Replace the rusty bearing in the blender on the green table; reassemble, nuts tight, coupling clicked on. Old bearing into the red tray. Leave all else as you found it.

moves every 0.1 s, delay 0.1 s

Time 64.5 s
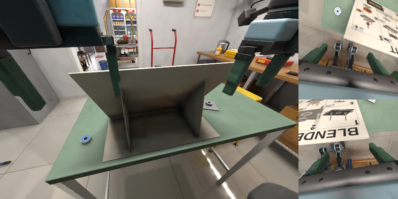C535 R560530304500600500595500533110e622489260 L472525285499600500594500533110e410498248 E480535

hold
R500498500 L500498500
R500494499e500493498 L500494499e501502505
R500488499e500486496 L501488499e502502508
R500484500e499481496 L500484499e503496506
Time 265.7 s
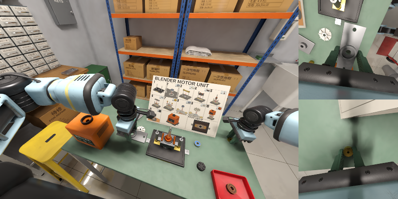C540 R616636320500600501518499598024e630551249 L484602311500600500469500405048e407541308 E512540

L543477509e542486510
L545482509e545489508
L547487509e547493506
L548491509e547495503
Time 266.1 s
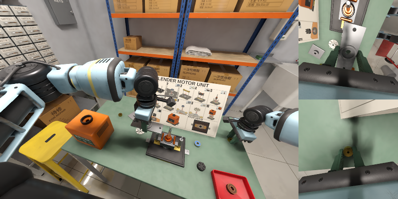C540 R616635320500600501518499598024e630551249 L502591314500600500469500405048e425535312 E512540

L546496509e546496500
L542498508
L532501506
L522502504
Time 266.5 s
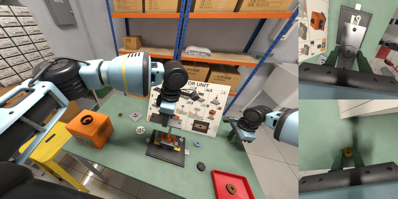C540 R616636320500600501518499598024e630551249 L522588318500600500469500405048e445534312 E512540

L511502503
hold
hold
hold
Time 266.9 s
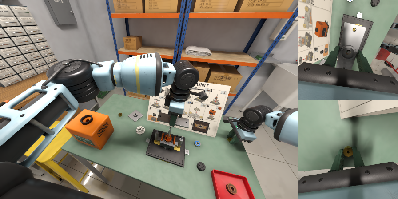C540 R616635320500600501518499598024e630551249 L528589319500600500469500405048e451535311 E512540

L497500490
L494502481500499500500
L493506482
L495511488
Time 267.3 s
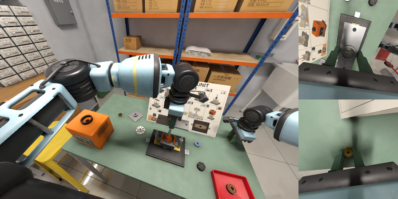C540 R616635320500600501518499598024e630551249 L527589315501600500469501405048e449535311 E512540

L497514493
L499516498
L500517500e501507501
L500517500e501505500
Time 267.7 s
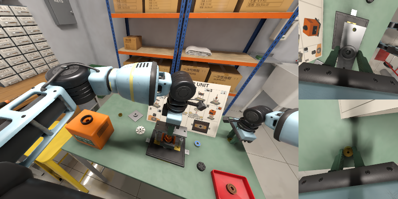C540 R616635320500600501518499598024e630551249 L526595311500600500470500405048e448538312 E512540

L500514500
L500511500
L500511500
L500506500
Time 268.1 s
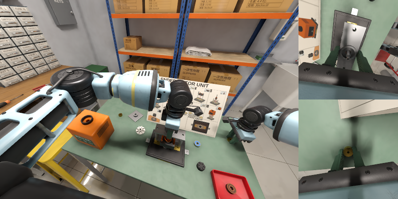C540 R616636320500600501518499598024e630551249 L526603312500600500470500405048e448541312 E512540

L500503500
hold
hold
L500506500
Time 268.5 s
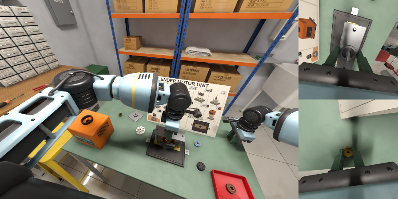C540 R616636320500600501518499598024e630551249 L526604312501600500470500405048e448542312 E512540

L500511500
L500510500
L500507500
L500506500
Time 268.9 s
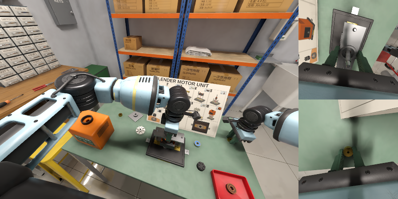C540 R616636320500600501518499598024e630551249 L526608312501600500470500405048e448544313 E512540

L500505500
hold
hold
R500489500 L500501500500500500516
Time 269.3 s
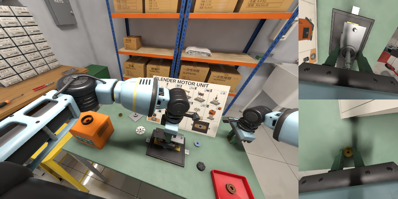C540 R616636320500600501518499598024e630551249 L526610312501600500470500405048e448545313 E512540

R498477500499498500500
R493467500500492499500
R486463497500486499500 L500498499
R478462496500484500500e502481497 L500487499
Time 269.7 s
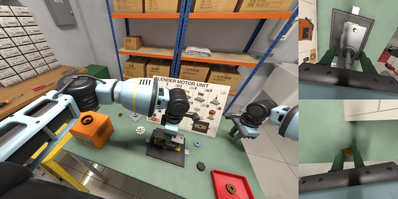C540 R614625320500600501510499599024e631548248 L526610312501600500470500405064e448545312 E512540

R473464496499483500500 L500475500
R469466495499483500500 L499462501e499478499
R467468495499483500500 L498454502500500500497e498473498
R465471494499483500500 L489459508e489479499
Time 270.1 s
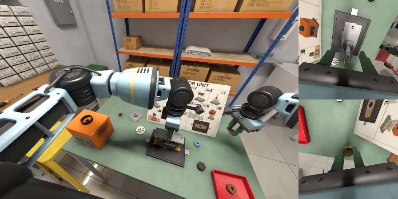C540 R601609318501600501484499599024e631540247 L525596312501600500469501405064e448539312 E512540

R464474494499483500500 L478472516499500500496e480486500
R463474495500483500500 L468487524
R462475494500483501500 L461501529500500500497
R461477493499483501500 L459513529
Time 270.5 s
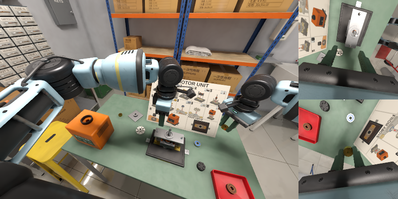C540 R583596315500600500456500590024e627533252 L512587322501600500469500405056e435534312 E512540

R461477494500483500500e486485514 L459517529500500501497
R460479494500483500500 L460521529
R460481494500483500500 L462522528500500500497
R459484493499483500500 L462525527e474511496
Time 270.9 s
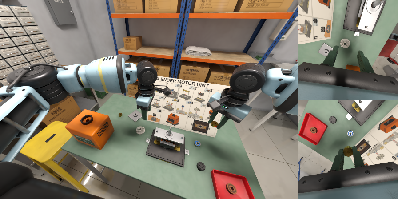C540 R568588313500600500437500578024e623529257 L497595333500600500469500405050e424538312 E512540

R457487493499483500500 L462525527e475509495
R456493493500483500500 L463525527
R457499494500483500500e475493519 L463526527500500500495
R463511494500483500500 L463526527
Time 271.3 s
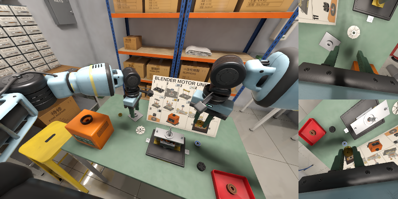C540 R549583310501600500419500559024e613525265 L481605345500600499469500405045e413543310 E512540

R471521496500485500500 L464528526500500500497
R483523497500489501500 L465528526
R494518499500493501500 L465528525501500500497e492510496
R499510500500496500500 L466527524
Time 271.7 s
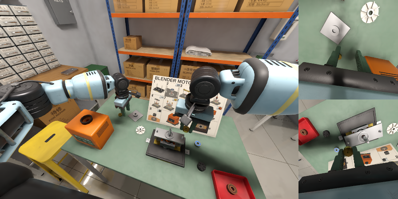C540 R538591308500600500409500541024e606527271 L465617357500600499469499405039e407549308 E512540

L469525523
L475522518
L484513512
L493506506
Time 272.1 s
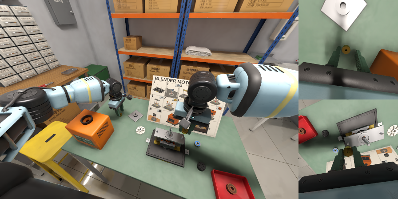C540 R538593308501600500408501539024e605529272 L453628366500600499469500405039e406555307 E512540

hold
L500500500
hold
R500501500
R500508500 L500504500500502500500
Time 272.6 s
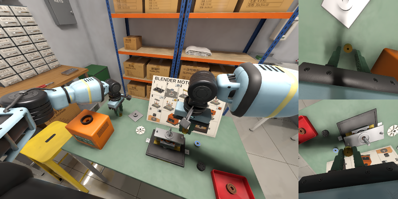C540 R538593308501600500408501539024e605529272 L452629367500600500469500405039e406556307 E512540

R501516500 L500508500500504500500
R501520501500500501500 L500510500500504500500
R501519501 L500510501
R500515500 L501508500
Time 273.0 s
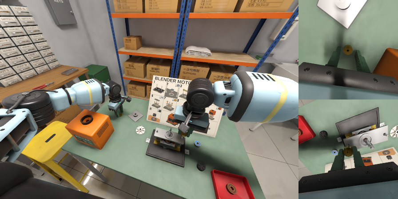C540 R538600309500600500408500539024e606532272 L452632367500600500465500406039e407557307 E512540

R500510500 L501506500500500500461
R500506500
R500505500 L499502500
R500503500
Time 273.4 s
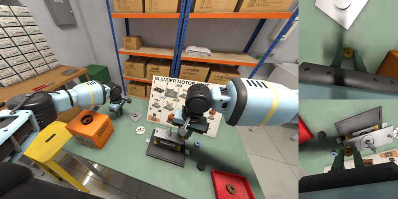C540 R538604309500600500408500539024e606535273 L452635367500600500465500406026e408559307 E512540

hold
hold
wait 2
R500502500
R500504500
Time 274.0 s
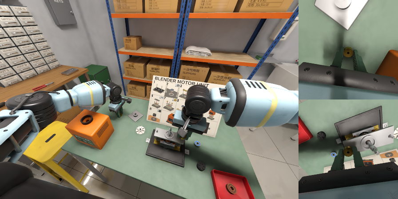C540 R538604309500600500408500539024e606535273 L452635367500600500465500406026e407559307 E512540

R500505500
R500505500500503500500
R500503500500522500500e498498501
R500502500500543499500
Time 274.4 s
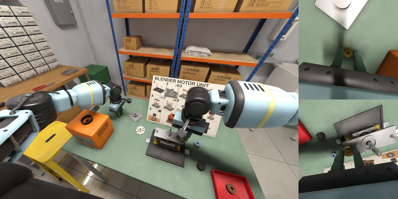C540 R538606309499600500411499545024e606536273 L452635367500600500465500406026e407559307 E512540

R500502500500552499500
R500502500500554500500e499497500
R500502500500555500500
R500502501500554499500
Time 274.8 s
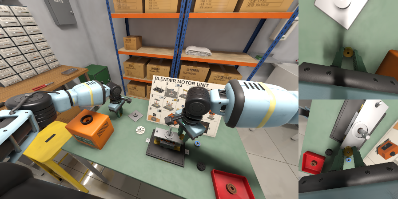C540 R538606309499600500468500595024e606535273 L452635367500600500465500406026e407559307 E512540

R500502501500554500500e497496501
R500502501500554500500
R500502501500554499500
R500502501500554500500e497496501
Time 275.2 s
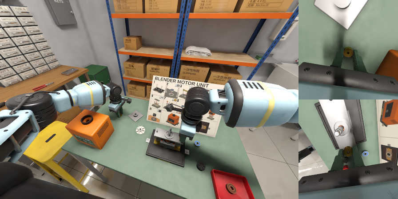C540 R538606309500600500546500589024e605534273 L452635367500600500465500406026e407559307 E512540

R500502501500555500500
R500502501500554500500
R500502501500554500500
R500502501500554499500e497495501
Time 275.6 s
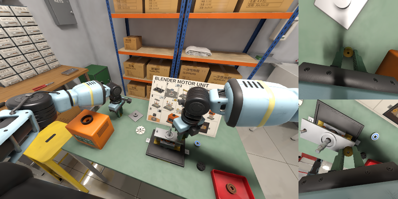C540 R538606309500600500596500527024e605532273 L452635367500600500465500406026e407559307 E512540

R500502501500554499500
R500502501500554500500
R500502501500554500500e498495500
R500502501500554499500
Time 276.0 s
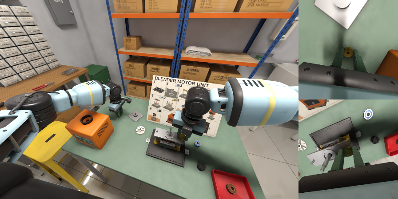C540 R538606308499600500586500448024e604530273 L452634367500600500465500406026e407559307 E512540

R500502501500555499500
R500502501500555499500e498494500
R500502501500554499500
R500502501500550499500
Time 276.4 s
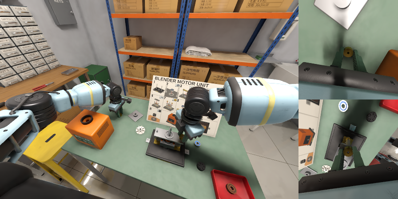C540 R538606309500600500521500402024e603528273 L452635367500600500465500406026e407559307 E512540

R500502501500532500500
R500502501500508500510
R500502501500479500508e498500501
R500502501500456500500
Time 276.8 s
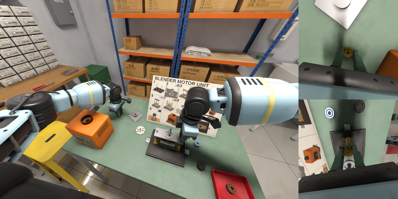C540 R538606309500600500489500401032e603527273 L452635367500600500465500406026e407559307 E512540

R500500500500448500500
R501500499500446500500e502505500
R500500500500446500500
R500500500500446500500
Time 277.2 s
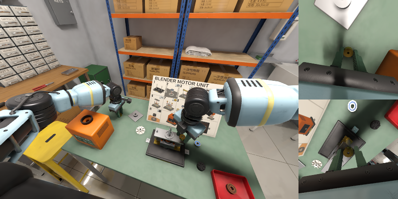C540 R538607308500600500571500429032e604530273 L452634367500600500465500406026e407559307 E512540

R500500501499446500500e502505500
R500500500499446500500
R499500500500446500500e501502500
R500501500500446500500
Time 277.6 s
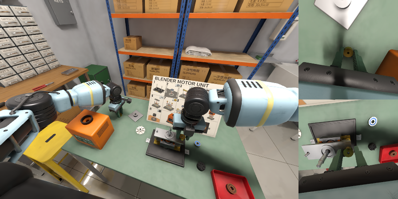C540 R538607309500600500600500493032e604532273 L452635367500600500465500406026e407559307 E512540

R500500500500446500500e501503500
R500500500500446500500
R500500500499446500500e501503500
R500500500499446500500
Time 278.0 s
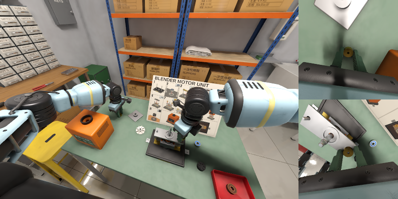C540 R538606308500600500573500568032e605533273 L452634367500600500465500406026e407559307 E512540

R500500501500446500500e500501500
R500501501500446500500
R500500500500445501500
R500500500499445501500e501503500
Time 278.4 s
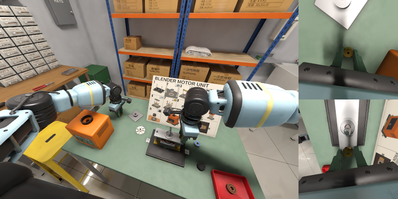C540 R538607309500600500500500600032e605534274 L452635367500600500465500406026e407559307 E512540

R500500500500446500500
R499500500500446500500e500500500
R500500500500447500500
R500500501500446500500
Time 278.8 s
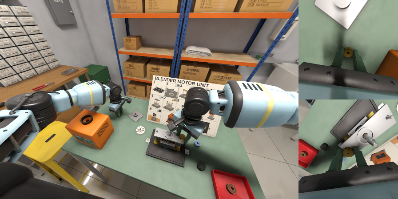C540 R538607309500600500426500568032e605536273 L452635367500600500465500406026e407559307 E512540

R500501500500446500500e501502500
R500500500500446500500
R500500500500446500500e500500500
R500500501500446501500
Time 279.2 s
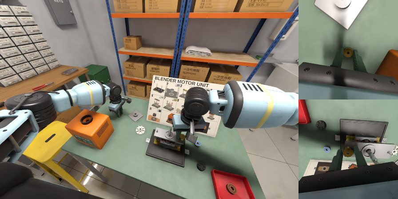C540 R538606308500600500400500492032e605536274 L452634367500600500465500406026e407559307 E512540

R500500500500446501500
R501501500500450500500e500502500
R500500500500469500500
R499499500500489500500
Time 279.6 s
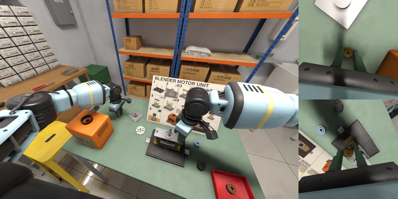C540 R538607309500600500435500424032e606538273 L452635367500600500465500406026e407559307 E512540

hold
hold
R500500500500523500482
R500501500500546500500
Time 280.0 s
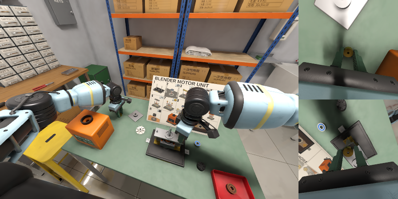C540 R538607309500600500433500426031e606538273 L452635367500600500465500406026e407559307 E512540

R500501500500554500500e500498500
R500501500500554500500
R500501500500554500500e499496500
R500501500500554500500
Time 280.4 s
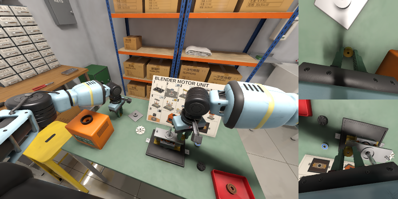C540 R538606309500600500400500498024e606537273 L452634367500600500465500406026e407559307 E512540

R500501500500554500500
R500501500500554500500e498498501
R500501500500554500500
R499501500500555500500e499495500
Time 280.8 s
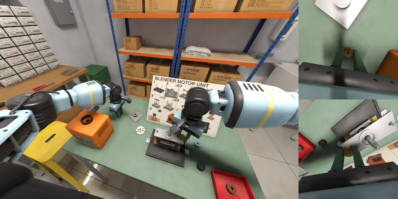C540 R538607309500600500430500571024e605536273 L452634367500600500465500406026e407559307 E512540

R499501500500554500500
R499501500500554500500
R499501500500554500500
R499501501500554500500e499496500
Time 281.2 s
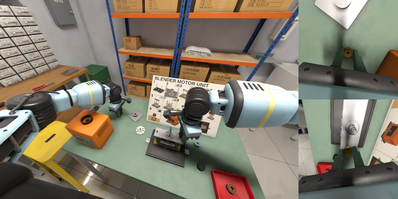C540 R538607308500600500505500600024e605535273 L452634367500600500465500406026e407559307 E512540

R499501501500554500500
R499501501500555499500
R499501501500555499500e498497501
R500501501500554500500
